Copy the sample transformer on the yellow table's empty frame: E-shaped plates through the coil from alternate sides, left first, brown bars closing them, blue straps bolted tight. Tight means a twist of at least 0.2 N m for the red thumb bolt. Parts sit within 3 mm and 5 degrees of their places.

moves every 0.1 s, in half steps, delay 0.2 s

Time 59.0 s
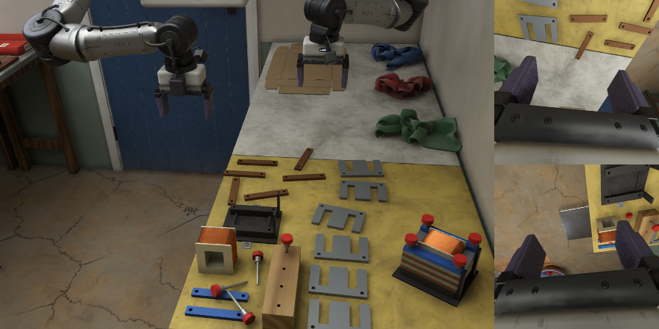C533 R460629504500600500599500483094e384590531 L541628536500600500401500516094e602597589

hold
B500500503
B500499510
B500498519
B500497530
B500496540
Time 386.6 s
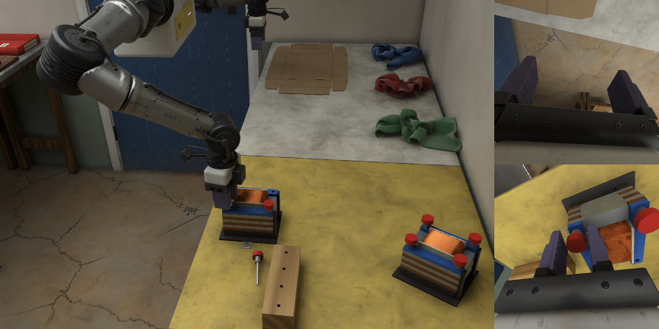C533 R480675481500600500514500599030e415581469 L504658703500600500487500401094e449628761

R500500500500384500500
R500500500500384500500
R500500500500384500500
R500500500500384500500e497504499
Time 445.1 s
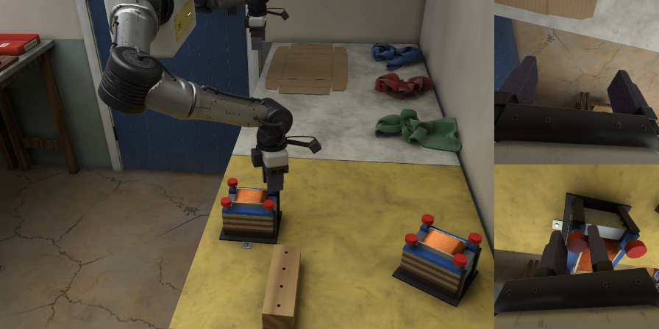C533 R508675497500600500521500402030e441592469 L504658703500600500487500401094e450628761

hold
hold
hold
R500500500500546500500
R500500500500592500500
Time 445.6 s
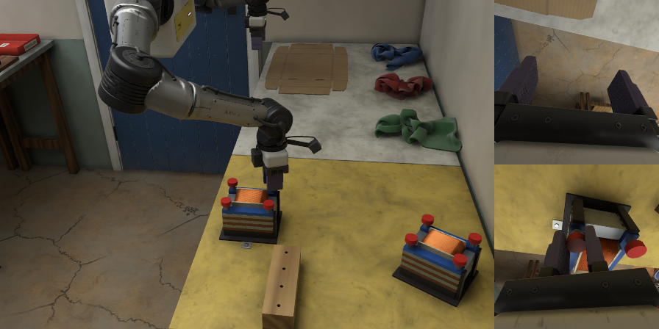C533 R508675497500600500521500402023e441592469 L505658703500600500487500401094e450628761

R500500500500614500500
R500500500500614500500
R500500500500614500500e504496500
R500500500500614500500
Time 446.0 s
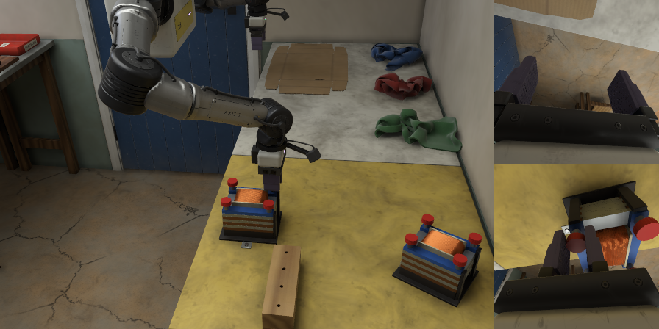C533 R508675497500600500460500408023e440593469 L504658703500600500487500401094e450628761

R500500500500614500500
R500500500500614500500
R500500500500616500500
R500500500500616500500
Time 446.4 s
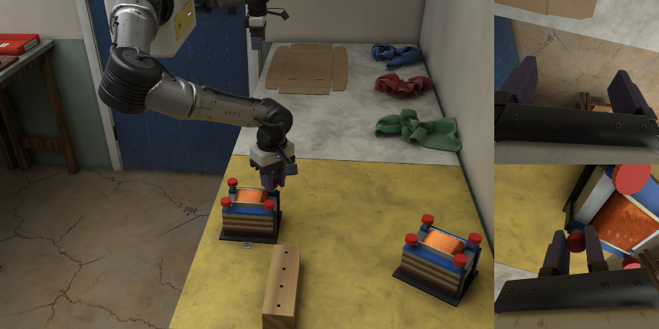C533 R508676496500600500406500466023e441593469 L504658703500600500487500401094e450628761

R500500500500616500500
R500500500500614500500
R500500500500614500500e502494499
R500500500500614500500
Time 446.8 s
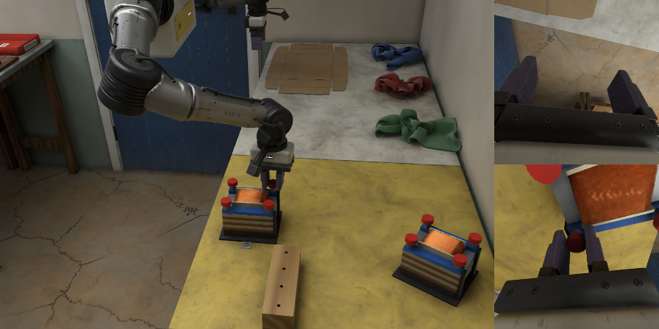C533 R508676496500600500411500546023e440594469 L504658703500600500487500401094e450628761

R500500500500614500500
R500500500500614500500
R500500500500616500500
R500500500500616500500
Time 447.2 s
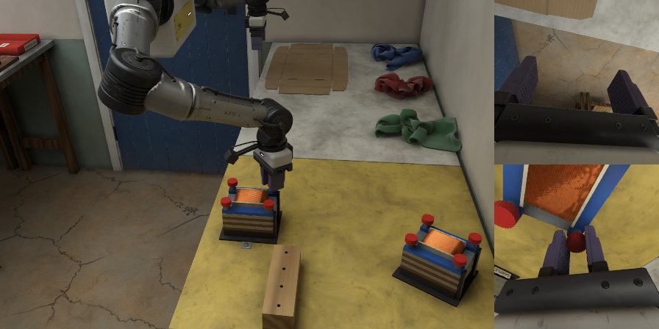C533 R508676497500600500472500596023e440593469 L504658703500600500487500401094e449628761

R500500500500614500500
R500500500500614500500
R500500500500616500500
R500500500500614500500e504496500
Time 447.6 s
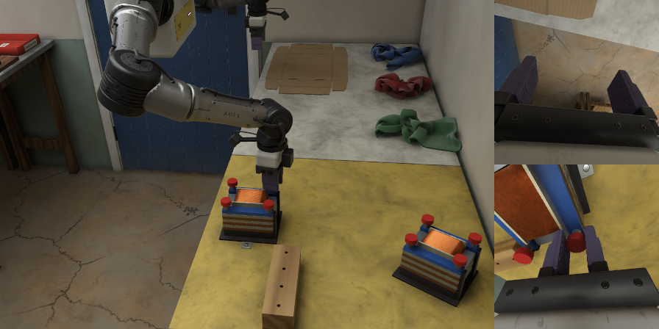C533 R508676497500600500551500586023e440594469 L504658703500600500487500401094e449628761

R500500500500614500500
R500500500500616500500
R500500500500616500500
R500500500500614500510
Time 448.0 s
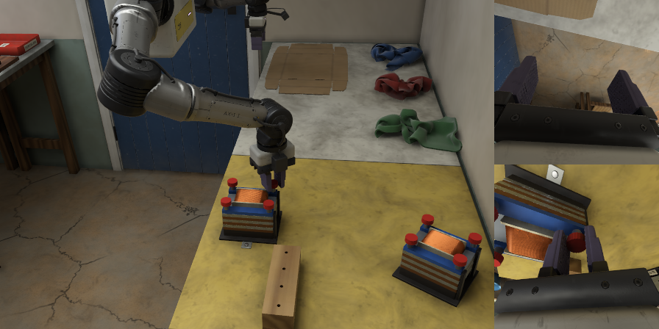C533 R508676497500600500598500521023e440594469 L504658703500600500487500401094e450628761

R500500500500614500507
R500500500500608500500
R500500500500570500500
R500500500500528500500
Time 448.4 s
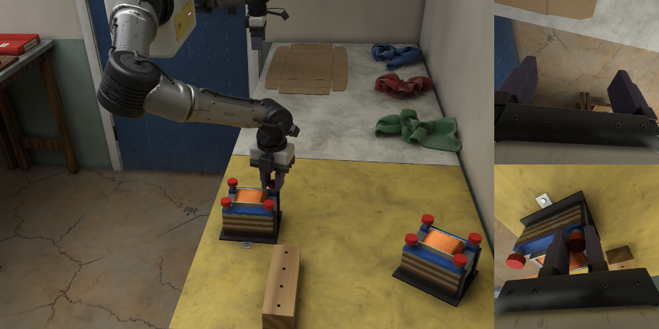C533 R508676497500600500582500443023e440595469 L504658703500600500487500401094e450628761

hold
hold
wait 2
R500500500500454500500
R500500500500410500500
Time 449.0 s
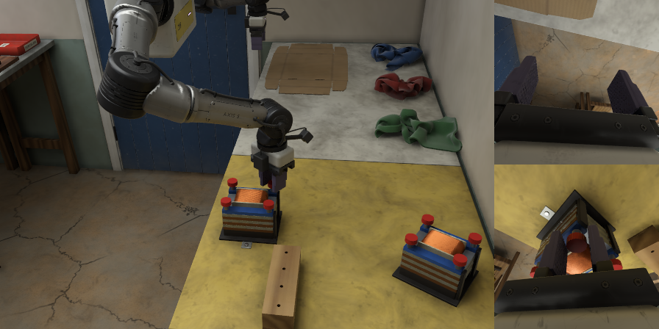C533 R508676497500600500568500427030e440595469 L504658703500600500487500401094e450628761

R500500500500386500500e504494500
R500500500500386500500
R500500500500384500500
R500500500500386500500
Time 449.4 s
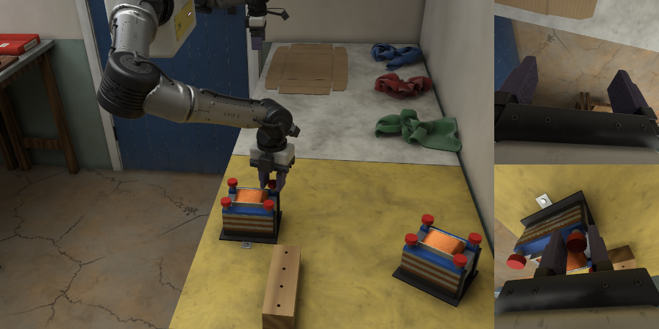C533 R508676497500600500598500480030e440594469 L504658703500600500487500401094e449628761

R500500500500386500500
R500500500500386500500
R500500500500386500500
R500500500500384500500e504496500
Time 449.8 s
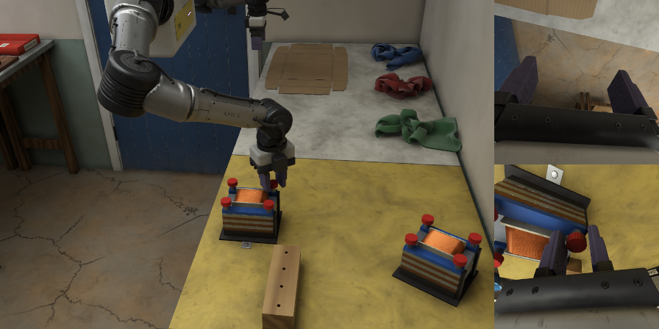C533 R508676497500600500582500557030e440594469 L504658703500600500487500401094e449628761

R500500500500384500500
R500500500500384500500
R500500500500386500500
R500500500500386500500
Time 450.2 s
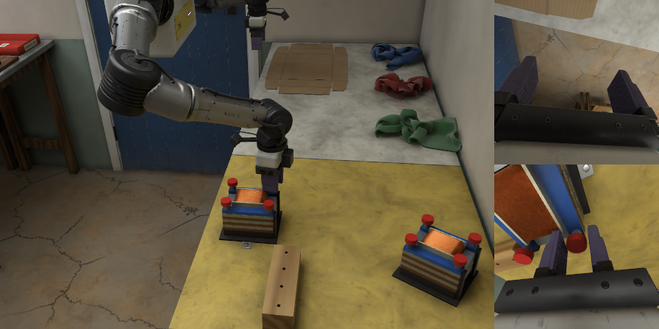C533 R508676497500600500513500599030e440594469 L504658703500600500487500401094e449628761

R500500500500386500500
R500500500500384500500e504496500
R500500500500386500500
R502498499499386498500
